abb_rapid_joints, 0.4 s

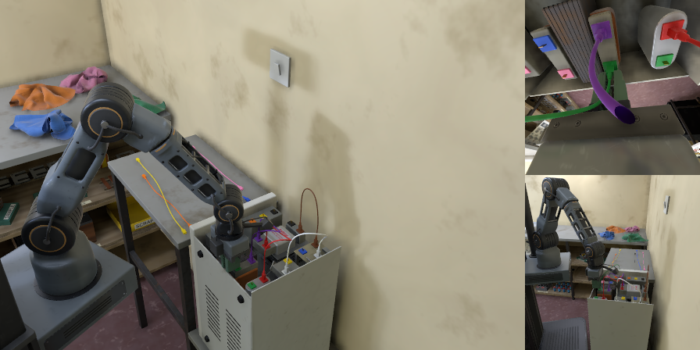R joints 49 25 118 1 37 -30, 322 -296 73, 2 0 -100, -35 -94 -1, 9. Torso joints 534. Camera -425 -899 968, 69 47 -55, 57 -82 1
MoveAbsJ [48.8,24.7,118.2,1.3,36.8,-29.5], vmax, fine, tool0;
g_MoveTo 8.8;
Set_torso [533.6];

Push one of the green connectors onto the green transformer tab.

MoveAbsJ [48.5,26.9,117.8,1.0,35.6,-29.1], vmax, fine, tool0;
g_MoveTo 0.0;
Set_torso [532.5];
